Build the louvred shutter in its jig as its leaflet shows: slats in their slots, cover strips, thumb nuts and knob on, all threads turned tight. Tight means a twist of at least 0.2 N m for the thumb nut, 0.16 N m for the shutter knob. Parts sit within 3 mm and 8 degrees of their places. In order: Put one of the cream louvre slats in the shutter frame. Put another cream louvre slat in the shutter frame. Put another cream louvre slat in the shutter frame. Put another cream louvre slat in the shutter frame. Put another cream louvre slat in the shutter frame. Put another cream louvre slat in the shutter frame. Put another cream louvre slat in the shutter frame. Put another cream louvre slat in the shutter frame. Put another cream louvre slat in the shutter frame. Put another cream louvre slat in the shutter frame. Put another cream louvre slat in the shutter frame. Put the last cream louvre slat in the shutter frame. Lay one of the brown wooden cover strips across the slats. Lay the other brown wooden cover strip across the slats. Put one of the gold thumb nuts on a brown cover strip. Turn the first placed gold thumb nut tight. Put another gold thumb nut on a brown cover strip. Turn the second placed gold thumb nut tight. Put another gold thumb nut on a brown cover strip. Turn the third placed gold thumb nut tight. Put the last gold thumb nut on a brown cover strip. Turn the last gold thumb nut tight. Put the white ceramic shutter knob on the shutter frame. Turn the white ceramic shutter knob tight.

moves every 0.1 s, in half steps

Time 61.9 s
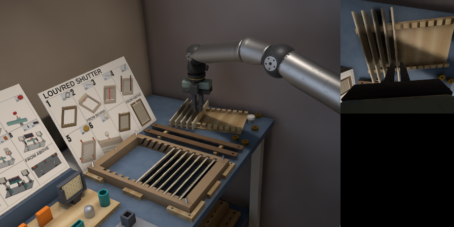C527 R521650553500600500593500462014e578580483

hold
hold
hold
R497516501499498497500
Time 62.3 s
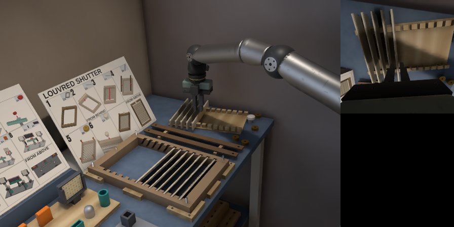C527 R521651553500600500593500463014e578580484

R496528502
R496532502
R502524501
R500514500
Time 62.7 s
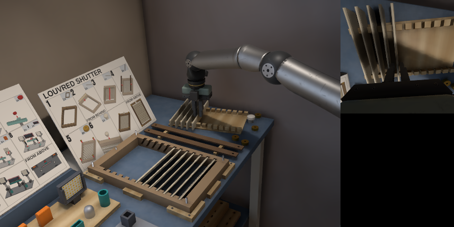C527 R520657554501600500593499463014e576585484

hold
hold
R500500500500500500486
hold
hold
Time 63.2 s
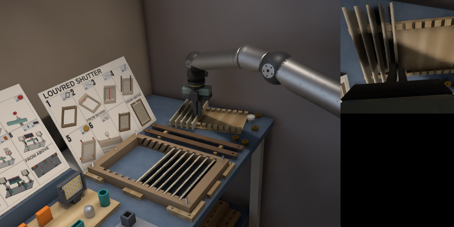C527 R520657554501600500593499463005e576585484

hold
hold
hold
R500478500
R498452499503500502500
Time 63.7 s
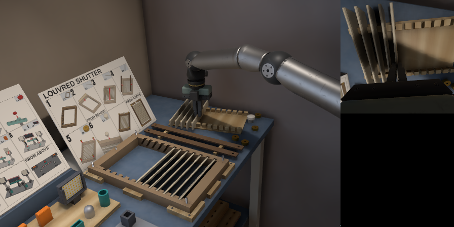C527 R520656554501600500593499463005e577585484

R494428491511502505500e516424484
R486422478517504507500
R473442450520504509500
R461474423520504509500
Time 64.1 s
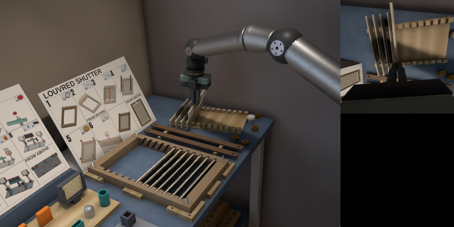C527 R517641548496599511592508462005e580564477

R457492410519506508500
R457500410519506508500
R455504409519504508500
R455504406516504508500
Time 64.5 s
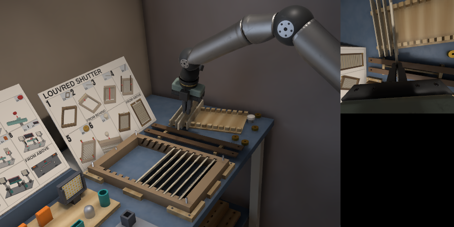C527 R507641528490596526590520460005e577549460

R454504408515504510500
R455504409513504513500
R453504405506506519500
R453504405501506523500
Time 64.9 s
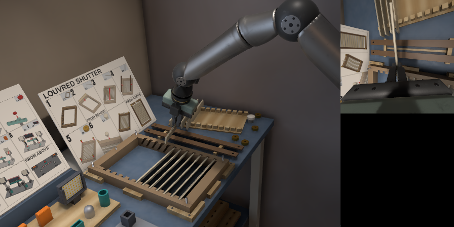C527 R496641508481592535585533459005e573542444

R452504407500506524500
R450502406499504526500
R451504404499504526500
R455506406500506524500
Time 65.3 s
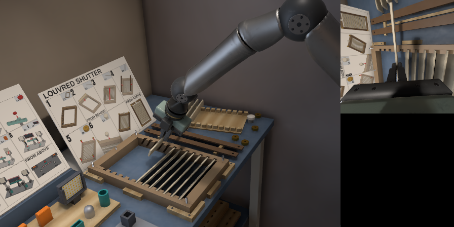C527 R486642487465586536575549456005e571539430

R460512417501504520500
R465518430501502513500
R473522448500502507500
R480520462e482514473
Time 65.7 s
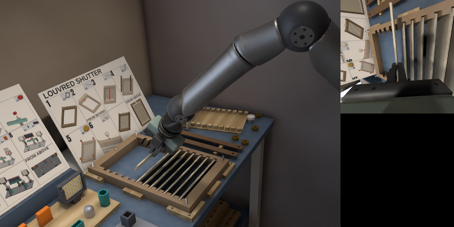C527 R478646471457582537568557454005e566541417

R489514478e489510488
R495506489e495504494
Re499502497
hold
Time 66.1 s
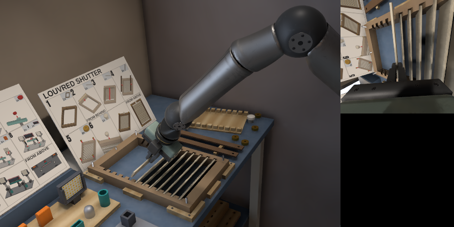C527 R476648468456582537568557454005e564542415

hold
hold
R490514500
R480528501
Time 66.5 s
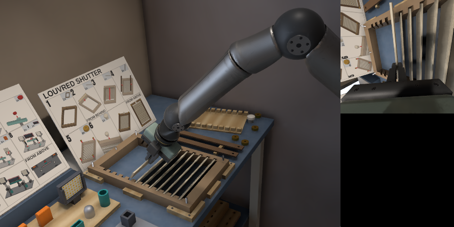C527 R475650468457582537568557454005e563543415

R479530505499498502500
R484524509495494504500
R486524510495494504500
R486526510495496504500
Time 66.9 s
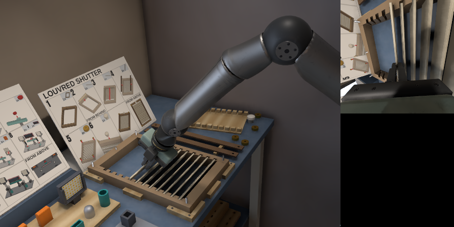C527 R471656470454582534568557455005e560547420

R487522508496496502500
R491518506
R495510504
hold
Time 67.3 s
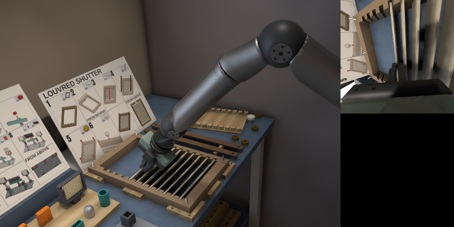C527 R469658471452582532568557455005e559550424

hold
R499502502500500500510
R500498500500500500509
R509480494
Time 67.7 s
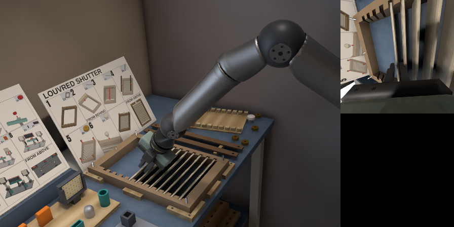C527 R470658471452582532568557455014e559550424

R524460490499500497500
R543450505500498486500
R554452532500494476500
R554468566499494473500e538480569
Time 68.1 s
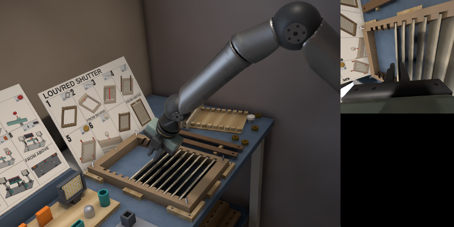C527 R479648475462587531576549457014e566542427

R548488593499494473500
R546498606498494474500
R547500602497494476500
R545500601494494477500
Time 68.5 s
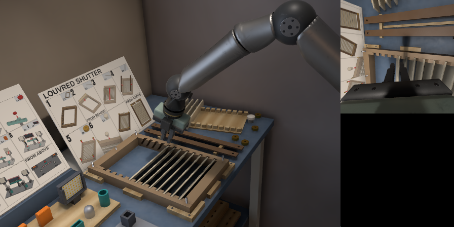C527 R490647497478594528586532460014e571544443

R544498600489494480500
R545498598482494483500
R545498598478494485500
R542500599477494484500
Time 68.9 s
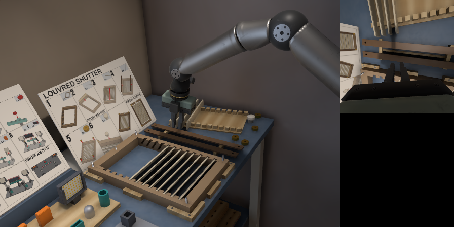C527 R500647519490599513591515461014e574552461

R545498598477494484500
R543498597483494489500
R542500599490496493500
R536506590
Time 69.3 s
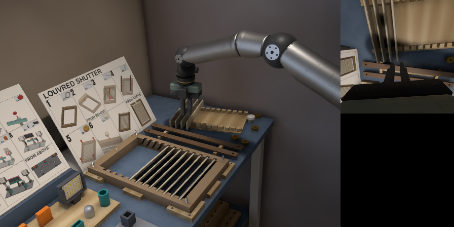C527 R509646540497600501593504463014e575570476

R530516581498500499500
R524520565
R520524550
R511514527
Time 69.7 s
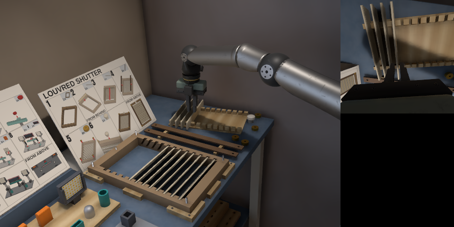C527 R514651553497600501593503463014e575586484

hold
hold
hold
R499514502
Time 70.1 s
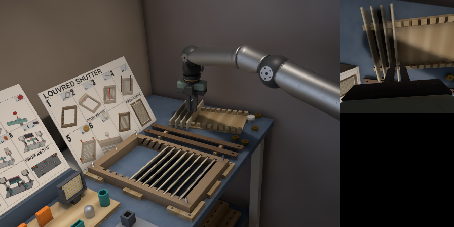C527 R514651553497600501593503463014e575588484

R499526502
R497530501
R498524499
R500514500
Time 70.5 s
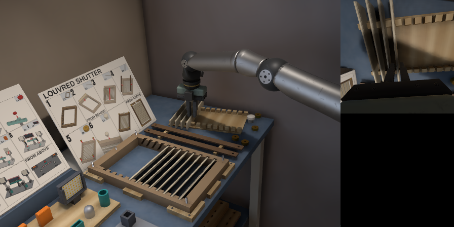C527 R514657553497600501593503463014e575590484

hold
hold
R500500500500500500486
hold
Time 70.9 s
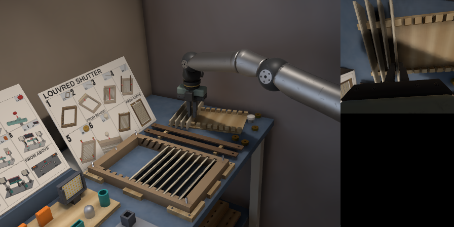C527 R514657553497600501593503463005e575590484

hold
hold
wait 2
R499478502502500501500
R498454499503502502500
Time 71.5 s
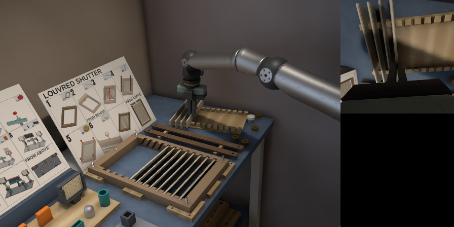C527 R514654554497600502593504463005e575589484

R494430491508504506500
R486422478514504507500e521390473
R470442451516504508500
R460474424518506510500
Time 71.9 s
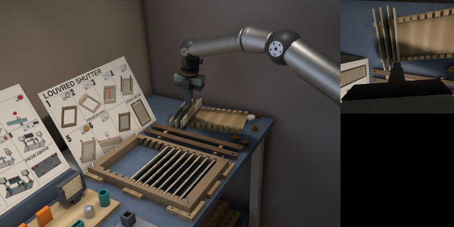C527 R509641546491599513591513461000e578568478

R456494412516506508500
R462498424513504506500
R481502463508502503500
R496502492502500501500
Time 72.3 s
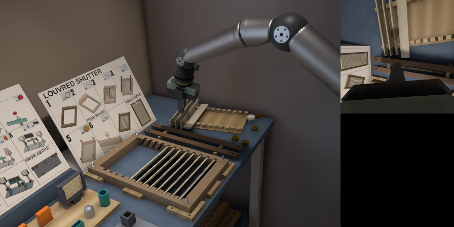C527 R503640533488597521589520460000e577555467

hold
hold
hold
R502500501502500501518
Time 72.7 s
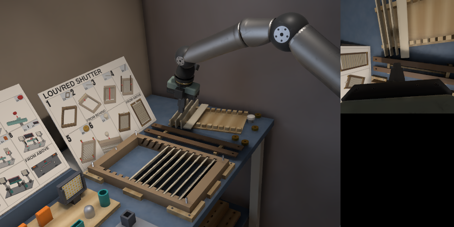C527 R503640534487597521589520460000e577555467

R506504509514494507500
R513506516527490514500
R516506518532488514500
R515506520533488515500
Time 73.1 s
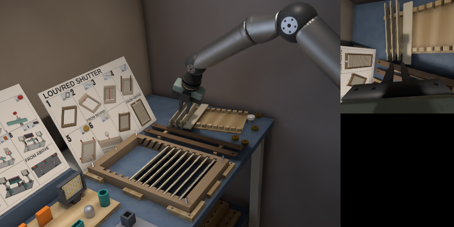C527 R506642537477589538589535472018e580548463

R515506520532488517500
R516504518532488517500
R516504518533488515500
R515504517530488516500
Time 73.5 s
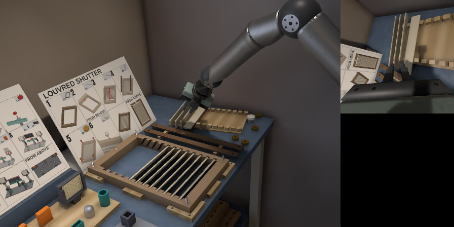C527 R509643541462574555586551491018e578544455

R516504518524490519500
R521508519517492521500
R527514521502494526500
R533518522485494529500e564500577
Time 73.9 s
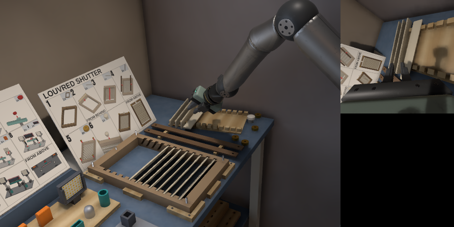C527 R515645545447562558576565499018e577545454

R536516525479494531500e584502591
R531516521479494531500
R531516521479494531500
R534516521478494533500
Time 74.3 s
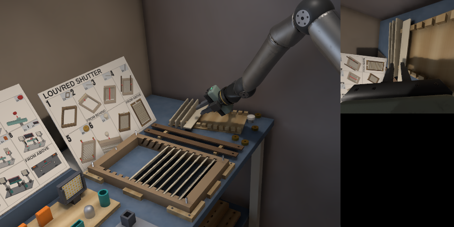C527 R522649550431556546558581490018e594547473

R530516520478494533500
R524518521478494529500
R504526522487496520500
R489532519493498510500
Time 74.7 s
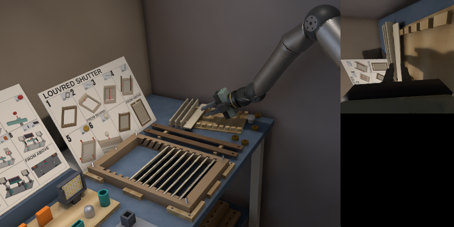C527 R525654554420547537543588481018e606555485

R488522511498498503500
hold
hold
hold
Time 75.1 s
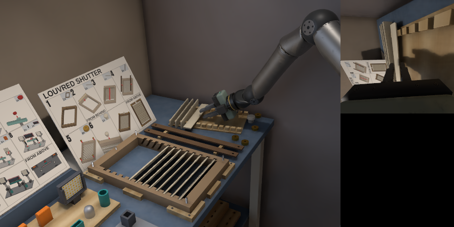C527 R524656555419547536543588481018e606559488

R491506506
R480512511
R478514511
R483508508500500500482
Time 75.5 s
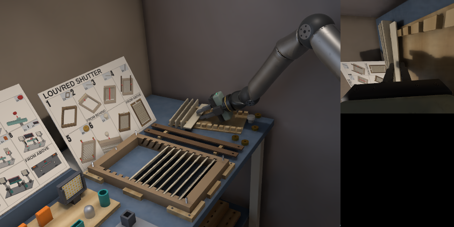C527 R521658558419547536543588481018e604562489

R491504503
hold
hold
R502506501
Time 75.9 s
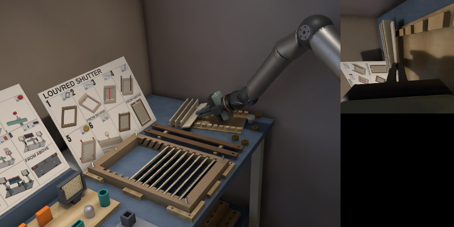C527 R520657558419546536542589481005e603562489

R502500501
R502494501
R503496499
R503498499499500497500
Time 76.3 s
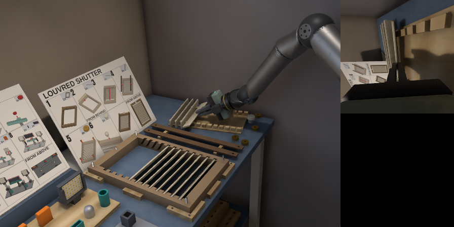C527 R520656558419547536543588481005e604561489

hold
R500500500
R500496500
R500478500
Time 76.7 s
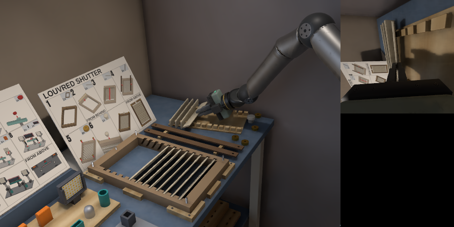C527 R520655558420547536543588481005e604561488

R500454500
R498428496
R492416487
R476432460496502495500
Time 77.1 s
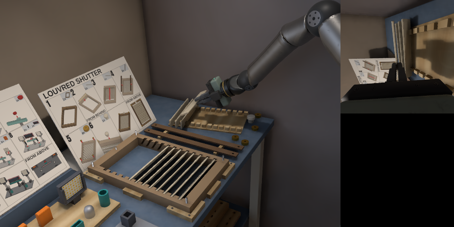C527 R519640556420548536544588480005e606552483

R463460434492506490500e478448444
R452484417492508487500e464456442
R451500411490508486500e461466447
R450508410490506486500e457474446
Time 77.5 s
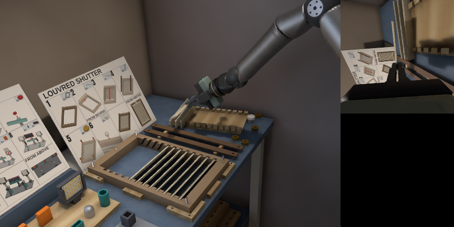C527 R508637537427558536550582472005e600542471

R448508409490506486500
R450508410490508486500
R452508410493508486500
R451508409494508484500
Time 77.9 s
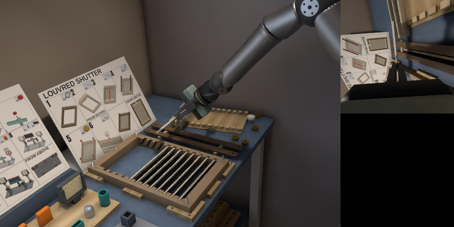C527 R497639517436567536557574464005e589538458

R451508409495508482500
R451506411497508483500
R450506410497506483500
R451508411498506482500
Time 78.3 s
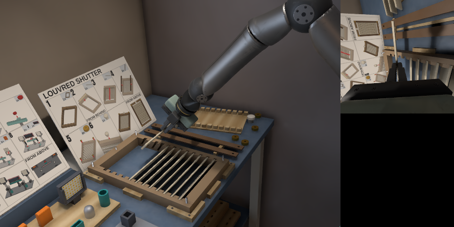C527 R486640497447576537564564458005e578537442

R455510414498508482500e458510445
R457514420497506486500e464514456
R464520435498504492500e467518463
R473524448e472518466
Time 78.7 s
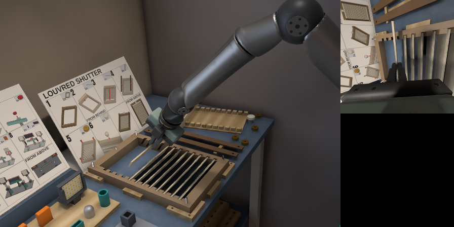C527 R477644481456581538568558455005e570540432

R481520460e477514473
R489514478500500500500e487508484
R494506491e495504494
Re498502499
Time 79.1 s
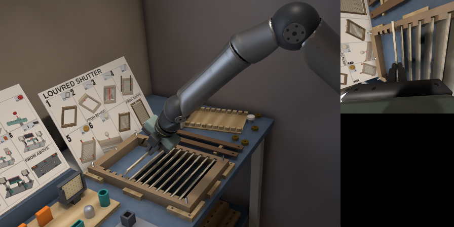C527 R475647477456581538568558455005e566542428

hold
hold
R492514502
R482526502
R481530506496498502500
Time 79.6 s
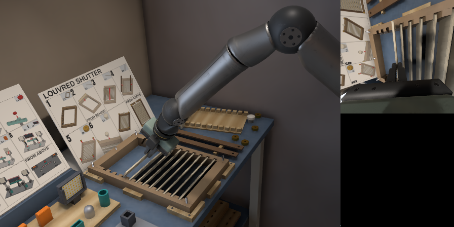C527 R473650477456582538568558455005e564545428

R486526510495494504500
R484526509494494505500
R484526509495496504500
R487524508496496502500
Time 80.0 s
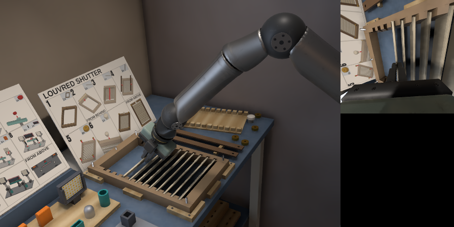C527 R470655480452581533568558455005e562549434

R489520505
R493512503
R498504499
hold
hold
